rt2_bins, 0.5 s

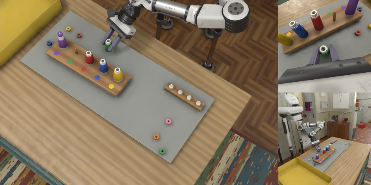R 646 -289 46, 60 -42 -69, -57 -82 0, 30. Camera 1439 16 1319, -44 -10 -90, -24 97 1

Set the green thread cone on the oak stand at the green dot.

0 138 105 165 128 128 121 255
